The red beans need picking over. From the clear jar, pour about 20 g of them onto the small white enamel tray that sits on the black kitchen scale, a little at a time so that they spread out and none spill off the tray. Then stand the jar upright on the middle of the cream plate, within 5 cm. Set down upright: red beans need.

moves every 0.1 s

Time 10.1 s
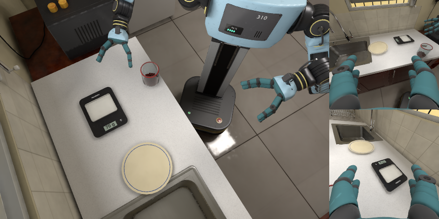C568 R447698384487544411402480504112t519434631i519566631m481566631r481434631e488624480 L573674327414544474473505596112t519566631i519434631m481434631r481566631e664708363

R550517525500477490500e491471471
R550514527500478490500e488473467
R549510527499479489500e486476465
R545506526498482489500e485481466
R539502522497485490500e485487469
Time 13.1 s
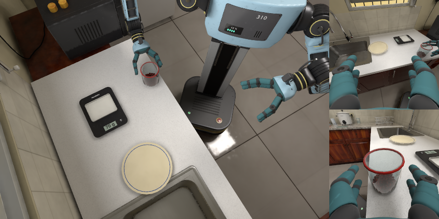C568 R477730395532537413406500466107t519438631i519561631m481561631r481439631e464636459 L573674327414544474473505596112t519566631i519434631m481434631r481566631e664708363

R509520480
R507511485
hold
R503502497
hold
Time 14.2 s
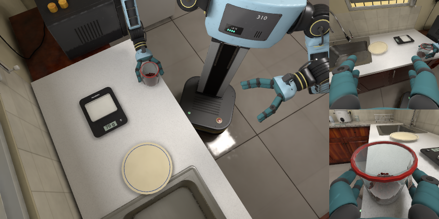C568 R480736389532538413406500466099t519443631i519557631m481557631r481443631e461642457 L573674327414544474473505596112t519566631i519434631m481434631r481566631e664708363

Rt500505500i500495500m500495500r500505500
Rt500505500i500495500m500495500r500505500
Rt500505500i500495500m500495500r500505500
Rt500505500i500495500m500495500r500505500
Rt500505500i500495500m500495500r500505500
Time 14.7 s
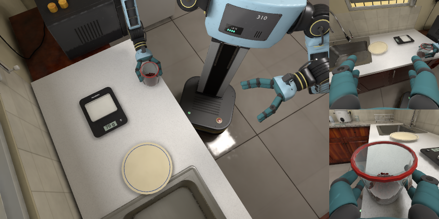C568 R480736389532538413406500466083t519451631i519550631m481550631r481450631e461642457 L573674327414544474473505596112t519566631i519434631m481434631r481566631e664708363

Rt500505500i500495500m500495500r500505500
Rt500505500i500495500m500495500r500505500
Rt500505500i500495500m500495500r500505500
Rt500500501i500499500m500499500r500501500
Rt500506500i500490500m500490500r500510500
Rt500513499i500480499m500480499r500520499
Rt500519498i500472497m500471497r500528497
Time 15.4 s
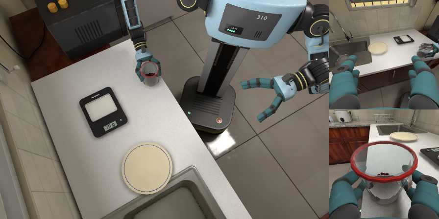C568 R480736389532538413406500466072t519457631i519545631m481546631r481455631e461642457 L573674327414544474473505596112t519566631i519434631m481434631r481566631e664708363

R501498500
R500494499
R498488497500501498500
R491480491501503494500
R484473483502505490500
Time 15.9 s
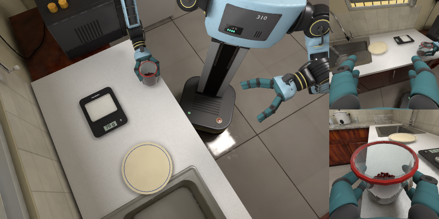C568 R479733388532538413406502467071t519457631i519544631m481545631r481456631e462639458 L573674326414544474473505596112t519566631i519434631m481434631r481566631e664708363

R476471474503508485500
R471474469503510482500
R469479467504511480500
R469483467504512479500
R470486467504512478500
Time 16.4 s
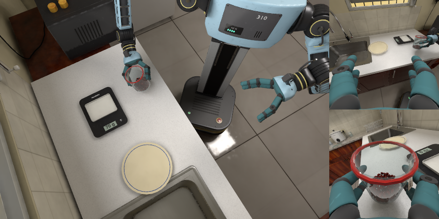C568 R466724375529535411406529481071t519457631i519545631m481545631r481456631e463636457 L573674326414544474473505596112t519566631i519434631m481434631r481566631e664708363

R471488469504512478500
R472491470504512478500
R474493472505512478500
R475494473505512479500
R476495475505512479500
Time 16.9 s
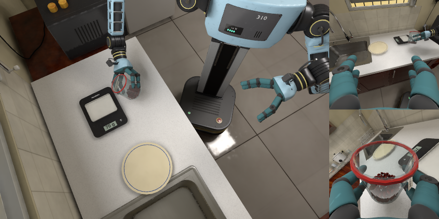C568 R456721364526533409416555496071t519457631i519545631m481545631r481456631e460639453 L573674327414544474473505596112t519566631i519434631m481434631r481566631e664708363

R477496476505513479500
R479498477505513478500
R480499479504512478500
R482500480504512479500
R483500482505512479500
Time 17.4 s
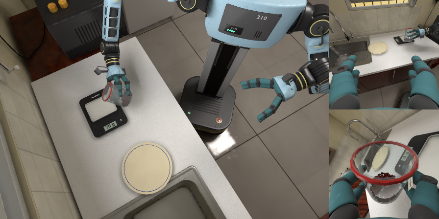C568 R446720354520532407439578514071t519457631i519545631m481545631r481456631e458644450 L573674327414544474473505596112t519566631i519434631m481434631r481566631e664708363

R485501483505512479500
R486502485505512478500
R488503486505512478500
R489504488505512479500t500519498i500471496m500470496r500529496
R491504489505512479500
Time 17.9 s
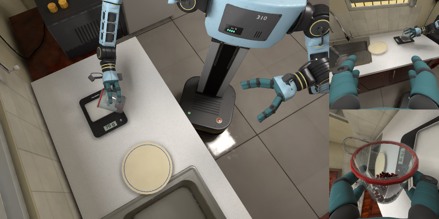C568 R440722347515534407468591528070t519458631i519545631m481545631r481456631e457649447 L573674327414544474473505596112t519566631i519434631m481434631r481566631e664708363

R493505492505512479500
R494505493505512479500
R496505495504511480500
R498505497504510482500
R500505499503507486500
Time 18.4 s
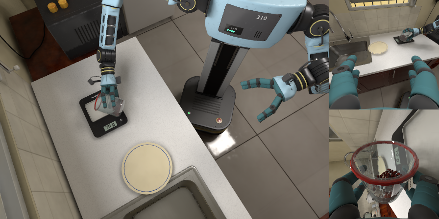C568 R438725345510536407499593536070t519458631i519545631m481545631r481456631e456652446 L573674327414544474473505596112t519566631i519434631m481434631r481566631e664708363

R500503500502505491500
R501501501501503495500
hold
hold
hold
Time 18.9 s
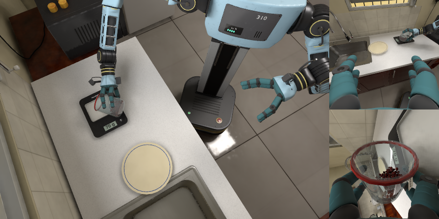C568 R438725345509537407506593537070t519458631i519545631m481545631r481456631e456652446 L573674327414544474473505596112t519566631i519434631m481434631r481566631e664708363

hold
hold
hold
R502498501
hold
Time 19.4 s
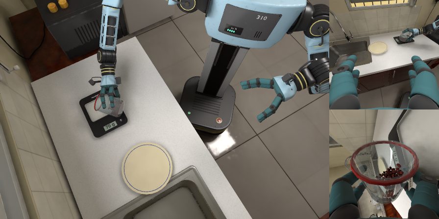C568 R438725345509537407506593537070t519458631i519545631m481545631r481456631e456652446 L573674327414544474473505596112t519566631i519434631m481434631r481566631e664708363

hold
hold
hold
hold
R501498501499500498500
R500498501499500496500
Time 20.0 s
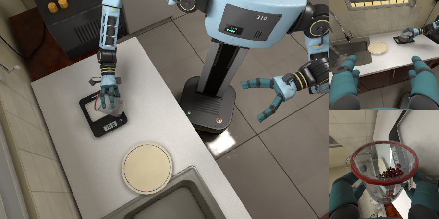C568 R438725345510536407507593537070t519458631i519545631m481545631r481456631e456652446 L573674327414544474473505596112t519566631i519434631m481434631r481566631e664708363

R499499501498500493500
R498500501497500491500
R498501502497500490500
R497501502497500489500
R497501503497500489500
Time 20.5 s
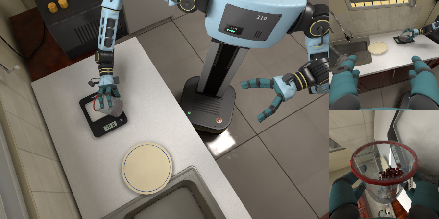C568 R436726345514531406519592534070t519458631i519545631m481545631r481456631e456655445 L573674327414544474473505596112t519566631i519434631m481434631r481566631e664708363

R497500502496500489500
R497499502496500489500
R497498502497500489500
R497498503497500489500
R497498503497500489500
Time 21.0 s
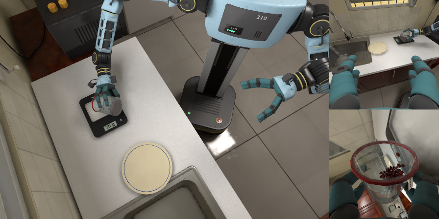C568 R435726345518525405532590530070t519458631i519545631m481545631r481456631e455658444 L573674327414544474473505596112t519566631i519434631m481434631r481566631e664708363

R497498502497500491500
R498498502498500493500
R501499501499500500500
R504499500501500505500
R505499500502500506500
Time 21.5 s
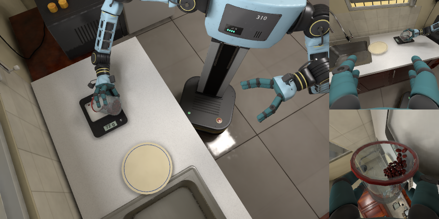C568 R434725346519522404536589528070t519458631i519545631m481545631r481456631e455660444 L573674327414544474473505596112t519566631i519434631m481434631r481566631e664708363

hold
hold
R502499501500500501500
hold
hold
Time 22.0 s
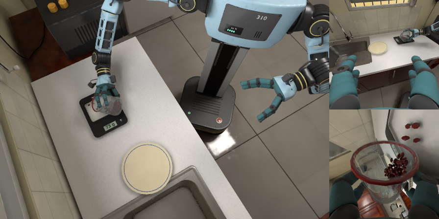C568 R435725346519524405534589529070t519458631i519545631m481545631r481456631e455659444 L573674327414544474473505596112t519566631i519434631m481434631r481566631e664708363

hold
hold
hold
hold
hold
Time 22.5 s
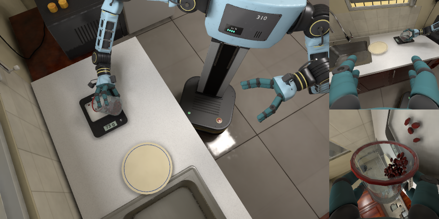C568 R435725346519524405534589529070t519458631i519545631m481545631r481456631e455659444 L573674327414544474473505596112t519566631i519434631m481434631r481566631e664708363

R502499502
R509499508499500499500
R516498514499500497500
R513498515497500491500
R505498512496500485500
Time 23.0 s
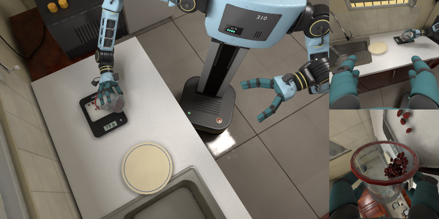C568 R438725349520521404539588527070t519458631i519545631m481545631r481456631e456657445 L573674327414544474473505596112t519566631i519434631m481434631r481566631e664708363

R499498507496500486500
R499499503498500492500
R503499500501500504500
R508499498503500512500
R508499499503500512500
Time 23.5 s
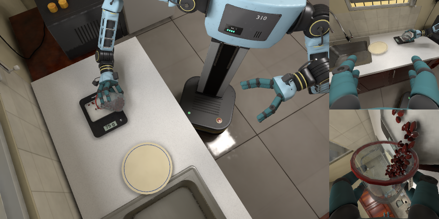C568 R438725349520520404541587527070t519458631i519545631m481545631r481456631e456657445 L573674326414544474473505596112t519566631i519434631m481434631r481566631e664708363

R506499500502500508500
hold
hold
hold
hold
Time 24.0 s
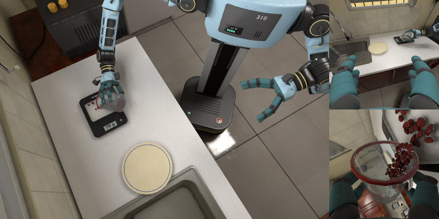C568 R439725349519522404537589528070t519458631i519545631m481545631r481456631e456655445 L573674327414544474473505596112t519566631i519434631m481434631r481566631e664708363

hold
hold
hold
hold
hold
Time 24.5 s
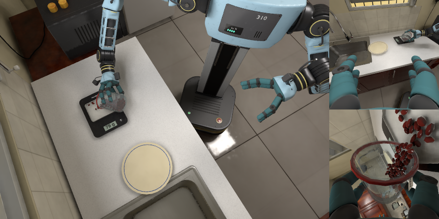C568 R439725349519522404537589528070t519458631i519545631m481545631r481456631e456655445 L573674327414544474473505596112t519566631i519434631m481434631r481566631e664708363

R499499499
R489498488
R479498478500500499500
R477498479498500494500
R482498488497500489500
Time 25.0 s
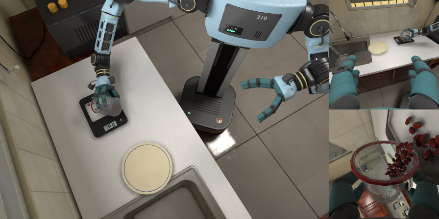C568 R433725344521521404539588527070t519458631i519545631m481545631r481456631e455661443 L573674326414544474473505596112t519566631i519434631m481434631r481566631e664708363

R490498497497500489500
R497498501498501494500
R503499500501501504500
R507499499503501511500
R507499499503500511500
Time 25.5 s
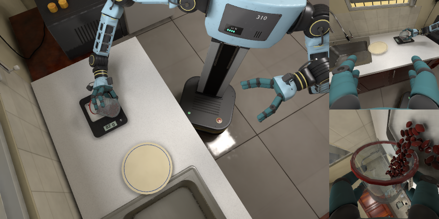C568 R432725343520520404540587527070t519458631i519545631m481545631r481456631e456664443 L573674327414544474473505596112t519566631i519434631m481434631r481566631e664708363

R505499500
hold
hold
hold
hold
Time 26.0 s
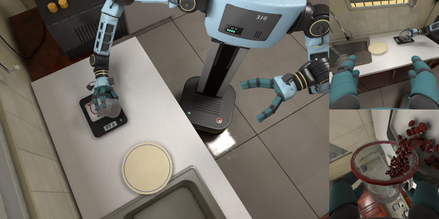C568 R433725343519522404537589528070t519458631i519545631m481545631r481456631e455662443 L573674327414544474473505596112t519566631i519434631m481434631r481566631e664708363

hold
hold
hold
R498499498
R495498495500500499500
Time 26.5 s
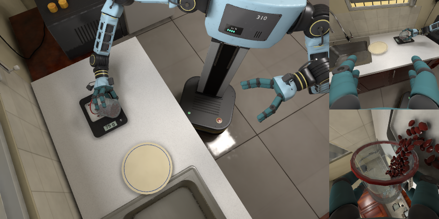C568 R433725343519522404537589528070t519458631i519545631m481545631r481456631e455663443 L573674327414544474473505596112t519566631i519434631m481434631r481566631e664708363

R492498496498500494500
R492498499496500488500
R494498501496500488500
R498498501498500493500
R503499500501500504500
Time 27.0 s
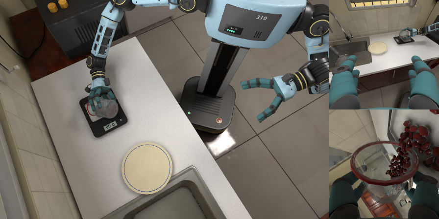C568 R430725342522517404547585525070t519458631i519545631m481545631r481456631e456668441 L573674327414544474473505596112t519566631i519434631m481434631r481566631e664708363

R508499499503500512500
R508499499503500512500
R506499500
hold
hold
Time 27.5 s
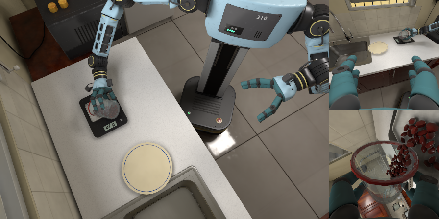C568 R432725341520522404537589528070t519458631i519545631m481545631r481456631e456665442 L573674327414544474473505596112t519566631i519434631m481434631r481566631e664708363

hold
hold
hold
hold
hold
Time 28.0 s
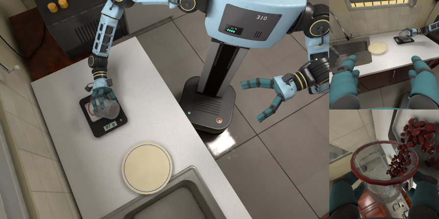C568 R432725341520522404537589528070t519458631i519545631m481545631r481456631e456665442 L573674327414544474473505596112t519566631i519434631m481434631r481566631e664708363

hold
hold
R504499502
R516498509
R527498515500500499500
R523498516498500494500
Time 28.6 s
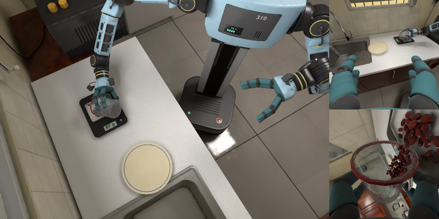C568 R435725343519522404537589528070t519458631i519545631m481545631r481456631e455661443 L573674326414544474473505596112t519566631i519434631m481434631r481566631e664708363

R512498512497500488500
R502499507497500489500
R500499502
R503499500501500504500
R508499499503500512500
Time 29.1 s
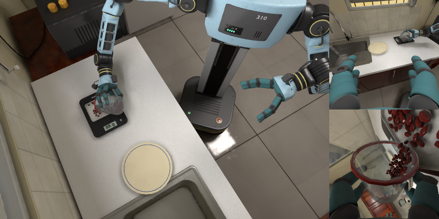C568 R437725346521518404546585526070t519458631i519545631m481545631r481456631e455661444 L573674326414545474473505596112t519566631i519434631m481434631r481566631e664708363

R508499499503500513500
hold
hold
R501499501501499501500
hold
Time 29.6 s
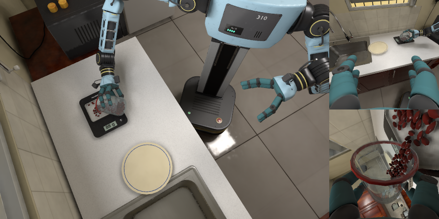C568 R439725345519523404536589528070t519458631i519545631m481545631r481456631e455658444 L573674327414544474473505596112t519566631i519434631m481434631r481566631e664708363

hold
R502498501500500500500
hold
hold
hold
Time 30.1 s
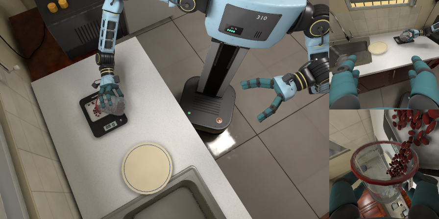C568 R439725345520523405536589529070t519458631i519545631m481545631r481456631e455658444 L573674327414544474473505596112t519566631i519434631m481434631r481566631e664708363

hold
hold
R503499500501500504500
R505499499502500508500
R507499498504500514500
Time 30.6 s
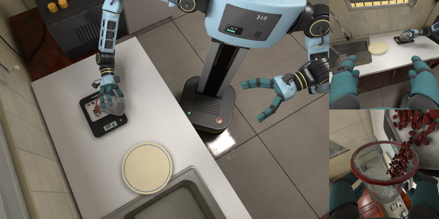C568 R439726345519524405533590530070t519458631i519545631m481545631r481456631e455657444 L573674327414544474473505596112t519566631i519434631m481434631r481566631e664708363

R508499498505500518500
R508498498506500521500
R507497498507500523500e502487507
R506497499507500523500e502489506
R505495499507500523500
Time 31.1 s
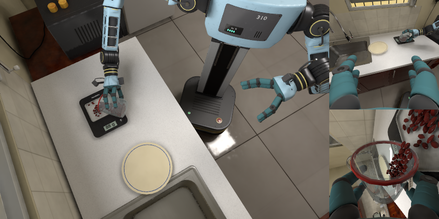C568 R441725344510536407507593537070t519458631i519545631m481545631r481456631e456652446 L573674326414544474473505596112t519566631i519434631m481434631r481566631e664708363

R503494500507500523500
R501492501507500524500
R499491501507500524500
R497491502507500524500
R496491502507500523500
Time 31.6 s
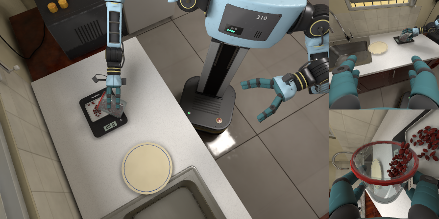C568 R441723344496546411478587545070t519458631i519545631m481545631r481456631e457648449 L573674327414544474473505596112t519566631i519434631m481434631r481566631e664708363

R495490503507499523500
R494490503507498523500
R493489503506497523500
R494491500504494522500
R498493496501490521500
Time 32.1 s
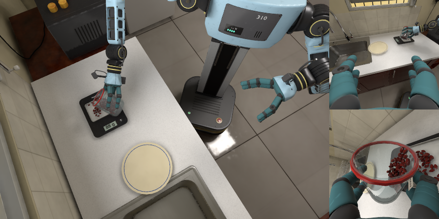C568 R437720344484550415452572551070t519458631i519545631m481545631r481456631e458644450 L573674327414544474473505596112t519566631i519434631m481434631r481566631e664708363

R503494490499487520500
R507495485498486520500
R512496478498485519500
R517497473498485519500
R521498466498485519500
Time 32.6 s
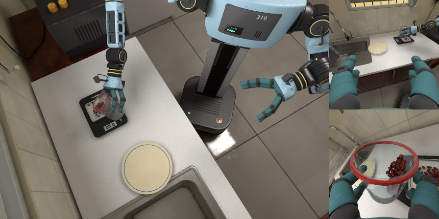C568 R439718339487545412429558540070t519458631i519545631m481545631r481456631e457648447 L573674327414544474473505596112t519566631i519434631m481434631r481566631e664708363

R525499461499485519500
R527500460499487518500
R527500460498488516500
R529501459498488515500
R533502453498487516500
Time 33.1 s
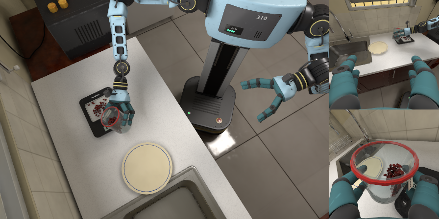C568 R449719322493541409410537523070t519458631i519545631m481545631r481456631e455663441 L573674326414544474473505596112t519566631i519434631m481434631r481566631e664708363

R539504447498486517500
R542506442499486518500
R542507441499486518500
R541509442499486517500
R539512445499488516500e512505439
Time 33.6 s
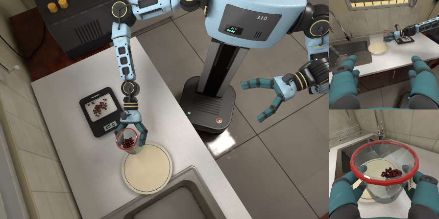C568 R464722299502538408401516505070t519458631i519544631m481545631r481456631e456671421 L573674326414545474473505596112t519566631i519434631m481434631r481566631e664708363

R537516450499489515500e517507439
R533518456499491513500e519507447
R526520465e520511457
R519521475e518513468
R512518486500499502500
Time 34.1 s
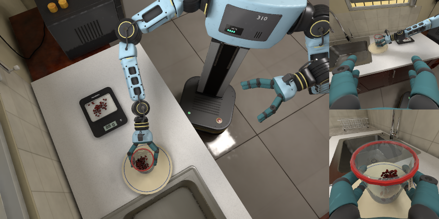C568 R477729282507538408400501493070t519458631i519544631m481545631r481456631e463675401 L574674326414544474473505596112t519566631i519434631m481434631r481566631e664708363

R506514494
hold
hold
R501501501
hold
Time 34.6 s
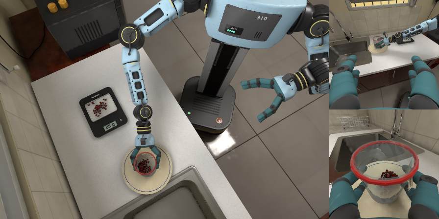C568 R478733280507538408400500493070t519458631i519544631m481545631r481456631e465677399 L573674327414544474473505596112t519566631i519434631m481434631r481566631e664708363

R501500501
hold
hold
R501502501
R501504501
R501506501e503504498
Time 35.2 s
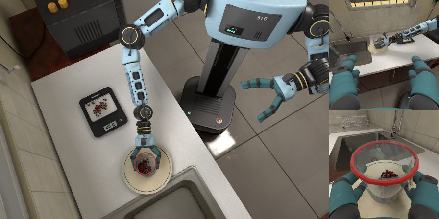C568 R478733280507538408400500493070t519458631i519544631m481545631r481456631e465678399 L573674326414544474473505596112t519566631i519434631m481434631r481566631e664708363

R500506501e503504497
R500507501
R501507501
R501498501
hold
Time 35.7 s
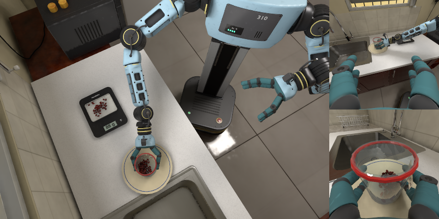C568 R478735280506538408400500493070t519458631i519545631m481545631r481456631e466679398 L574673327414544474473505596112t519566631i519434631m481434631r481566631e664708363

R500498501
hold
hold
hold
hold
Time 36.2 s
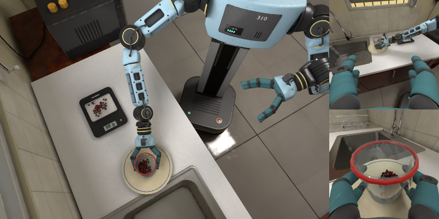C568 R478735280506538408400500493070t519458631i519545631m481545631r481456631e466678398 L574674327414544474473505596112t519566631i519434631m481434631r481566631e664708363

Ri500471497r500528497
Rt500507502i500484502m500483502r500516502
R501498501t500489503i500506503m500506503r500493503
Rt500478500i500520500m500519500r500479500
Rt500478498i500523498m500522498r500478498
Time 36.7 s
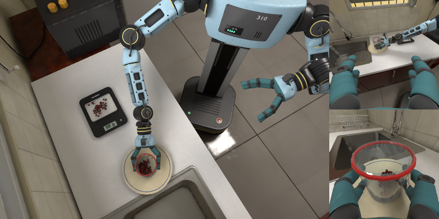C568 R478735280507538408400500493085t519448633i519550633m481550633r481450633e466678398 L573674326414544474473505596112t519566631i519434631m481434631r481566631e664708363

Rt500484497r500482497
Rt500494499i500508498m500508498r500492498
hold
hold
Rt500501500
R501498502
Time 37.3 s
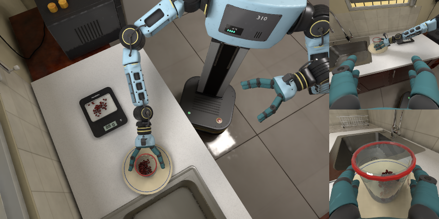C568 R478735280507538408400500493112t519434631i519566631m481566631r481433631e466678398 L574674326414544474473505596112t519566631i519434631m481434631r481566631e664708363

R501497505r500501500
R500494510
R499489519
R498483527
R498475535
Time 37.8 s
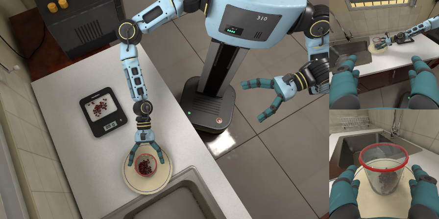C568 R478732285506538408400500493112t519434631i519566631m481566631r481435631e462675402 L574674326414544474473505596112t519566631i519434631m481434631r481566631e664708363

R498468541
R498462543e481462537
R498458541e484461538
R499458537
R499462531
